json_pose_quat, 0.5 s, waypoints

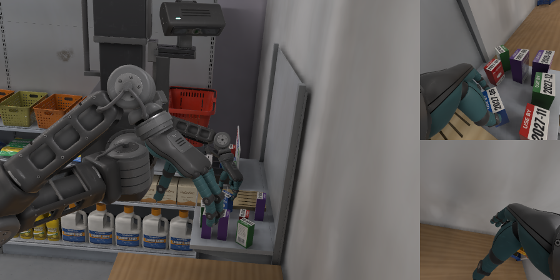R 174 -491 564, 1 0 -100, 87 -49 1, 96, tips 15 -12 123, 21 106 124, 4 106 125, -13 107 122. L 364 364 94, -19 -19 -96, -70 72 0, 32, tips 15 -14 124, 15 -77 125, 6 -44 63, -10 -42 57. Base. Camera 152 -1132 953, 8 92 -38, 100 -6 7
{"right": {"position": [0.174, -0.491, 0.564], "rotation": [0.003, 0.865, 0.503, 0.002], "gripper": 0.096, "thumb": [0.015, -0.012, 0.123], "index": [0.021, 0.106, 0.124], "middle": [0.004, 0.106, 0.125], "ring": [-0.013, 0.107, 0.122]}, "left": {"position": [0.364, 0.364, 0.094], "rotation": [0.125, 0.371, -0.919, 0.051], "gripper": 0.032, "thumb": [0.015, -0.014, 0.124], "index": [0.015, -0.077, 0.125], "middle": [0.006, -0.044, 0.063], "ring": [-0.010, -0.042, 0.057]}, "base": [0.000, 0.000, 0.000]}

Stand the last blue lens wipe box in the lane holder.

{"left": {"position": [0.372, 0.364, 0.095], "rotation": [0.139, 0.086, -0.987, 0.011], "gripper": 0.017, "thumb": [0.015, -0.026, 0.122], "index": [0.016, -0.066, 0.123], "middle": [0.006, -0.045, 0.063], "ring": [-0.010, -0.042, 0.056]}}
